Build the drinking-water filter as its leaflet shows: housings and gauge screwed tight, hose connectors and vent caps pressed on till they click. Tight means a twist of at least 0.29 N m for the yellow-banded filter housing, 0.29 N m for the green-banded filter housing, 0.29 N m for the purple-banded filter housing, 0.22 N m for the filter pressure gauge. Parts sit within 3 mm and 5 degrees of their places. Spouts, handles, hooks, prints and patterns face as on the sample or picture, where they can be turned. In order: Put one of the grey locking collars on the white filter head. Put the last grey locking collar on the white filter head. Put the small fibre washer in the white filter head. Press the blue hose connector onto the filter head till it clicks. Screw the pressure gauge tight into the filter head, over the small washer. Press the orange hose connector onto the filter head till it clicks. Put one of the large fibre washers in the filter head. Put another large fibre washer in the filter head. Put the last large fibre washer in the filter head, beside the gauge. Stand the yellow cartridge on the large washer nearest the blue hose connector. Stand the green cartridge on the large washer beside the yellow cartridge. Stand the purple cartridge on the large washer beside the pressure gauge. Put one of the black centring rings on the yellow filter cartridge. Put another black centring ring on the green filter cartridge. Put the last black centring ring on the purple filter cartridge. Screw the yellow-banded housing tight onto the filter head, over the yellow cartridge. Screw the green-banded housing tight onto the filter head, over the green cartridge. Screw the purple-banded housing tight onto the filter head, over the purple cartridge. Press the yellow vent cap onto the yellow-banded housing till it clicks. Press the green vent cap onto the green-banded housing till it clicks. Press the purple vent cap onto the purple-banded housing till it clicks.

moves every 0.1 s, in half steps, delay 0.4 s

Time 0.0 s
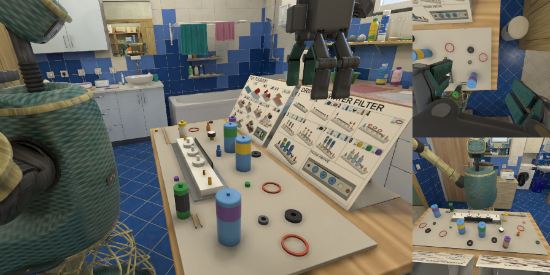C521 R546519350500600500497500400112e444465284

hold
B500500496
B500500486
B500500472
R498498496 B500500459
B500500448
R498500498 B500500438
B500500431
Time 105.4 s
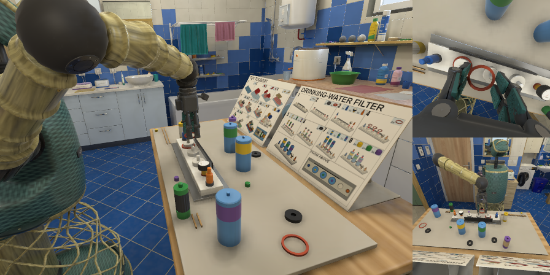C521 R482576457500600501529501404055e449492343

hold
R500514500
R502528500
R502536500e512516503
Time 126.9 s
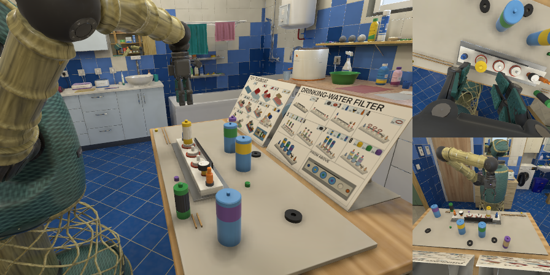C521 R476546471500600500529500404056e444480354

B500500458
B500500475
hold
R501500506
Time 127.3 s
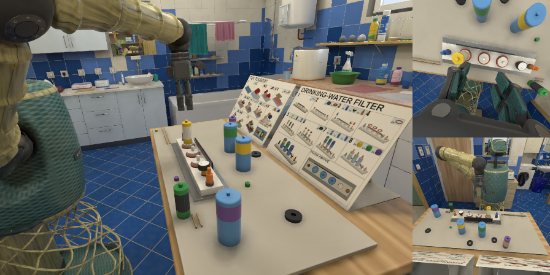C521 R478546449500600500516500401056e433480340

hold
hold
hold
hold
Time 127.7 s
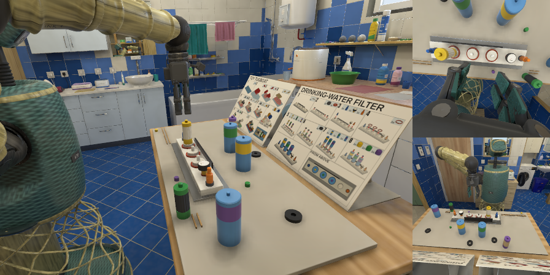C521 R478546439500600500509500400056e424480331

hold
R499490492
R500484480
R499492454
R501508426e476524440
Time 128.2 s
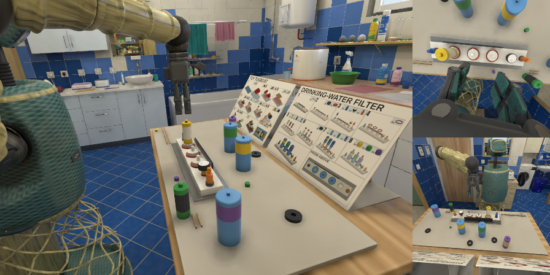C521 R478546440500600500509500400056e424480332

R502526403e472540422
R501540391e467548415
R501546389e463550413
R501548389e462554417
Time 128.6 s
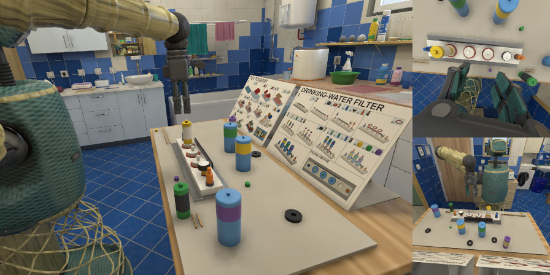C521 R478544433500600500509500400056e421480328

R501552389e460556422
R503552391e459558428
R502550397e457556434
R501546407e462554443
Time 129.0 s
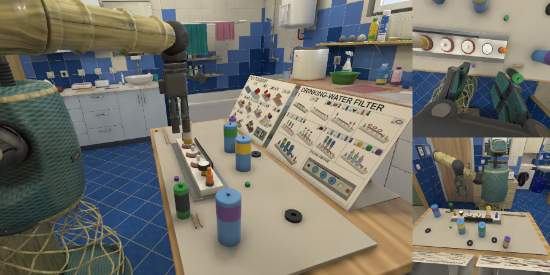C521 R479553409500600501509501400056e414490310

R501540428498500500500e470544457
R501534446e479534470
R501526468
R500516484
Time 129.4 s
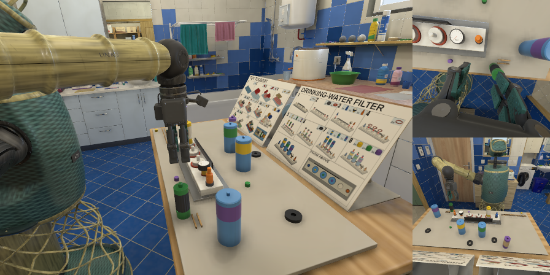C521 R480564386500600501510501400056e405503293

R499508494
hold
hold
hold
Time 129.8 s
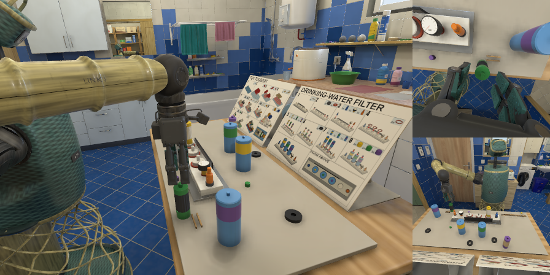C521 R480571375500600500509500400056e400511285

R500514504
R498532504
R500548502
R500554500e508522495
R498546500
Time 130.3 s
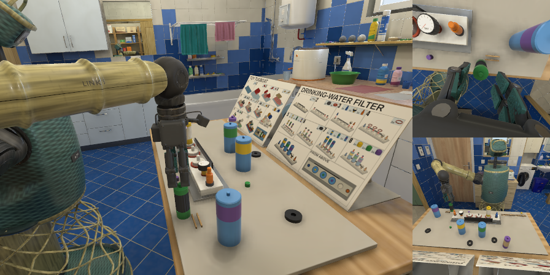C521 R480571375500600500509500400056e399511285

R498528500
R500510502
hold
R500500502
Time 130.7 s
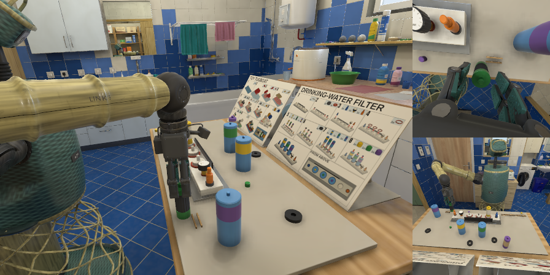C521 R480581375500600500509500400056e401514284

hold
R500498500500500500475
hold
hold
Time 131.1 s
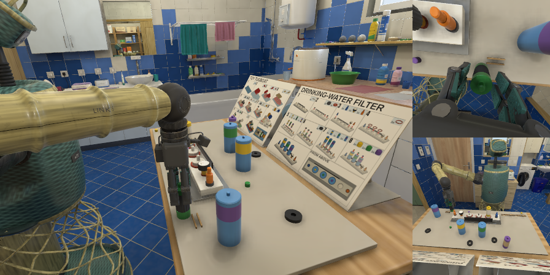C521 R480585375500600500509500400056e401515284

R498500502
hold
hold
hold
hold
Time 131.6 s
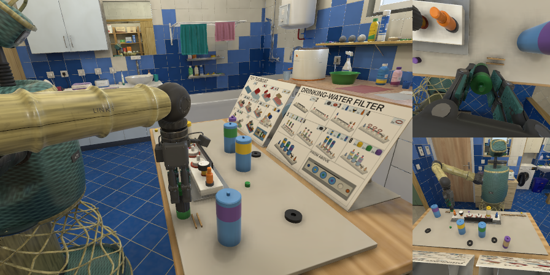C521 R480584375500600500509500400035e401515284

R500486502
R500468504
R502442516
R503424532e510464523
R506424560e528454539
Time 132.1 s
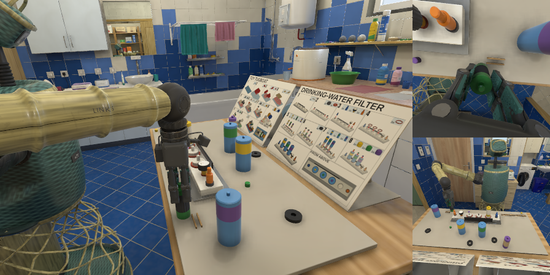C521 R480584375500600500510500400035e401515284

R509440588e544444558
R511458611e556440575
R512468623e563442586
R515474629e563446592
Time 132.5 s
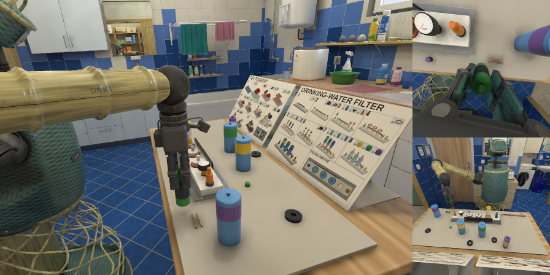C521 R480573378500600500509500400035e402510287

R513478629e562452596
R513482631e560460599
R515484629e556464601
R515490625e552470601
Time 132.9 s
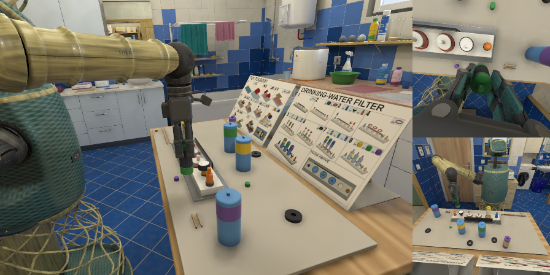C521 R483563401500600499509499400035e413498302

R514500615e548480594
R509512594e540492576
R509522567e530500555
R506526538e521504532
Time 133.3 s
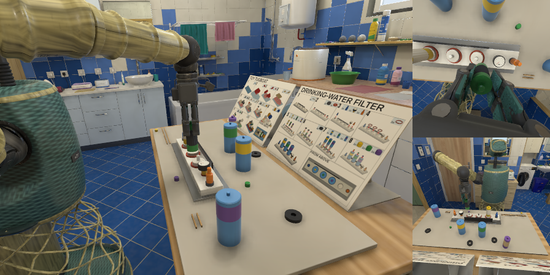C521 R485559428500600499509499400035e426488324

R504520518e511506513
R501512506
hold
hold
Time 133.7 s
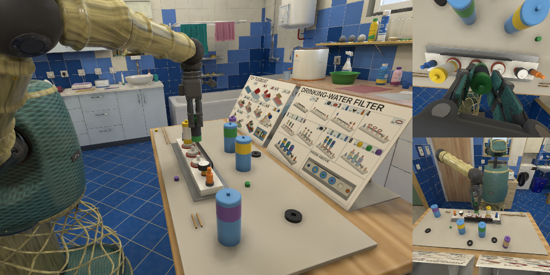C521 R487561449500600499510499400035e435485342

hold
R490500499
R480502498
R474506497
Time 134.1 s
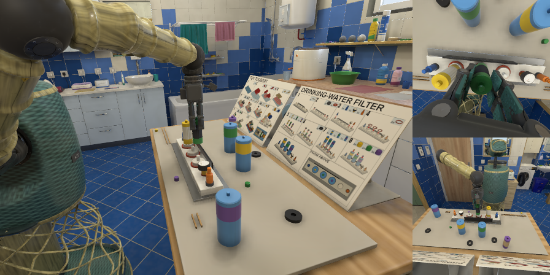C521 R488564452500600500510500400035e437486344

R476512496
R484518500
R494522501
R500522502e510512499
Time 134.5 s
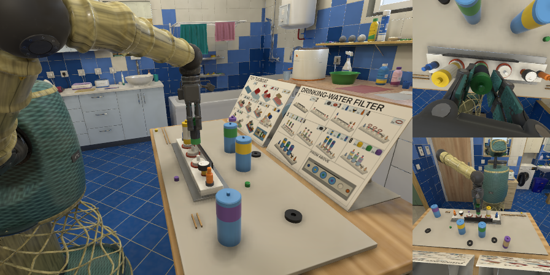C521 R485565451500600500510500400035e436485343

R500522500e510514499
R500520500e508510499
R500516500
hold
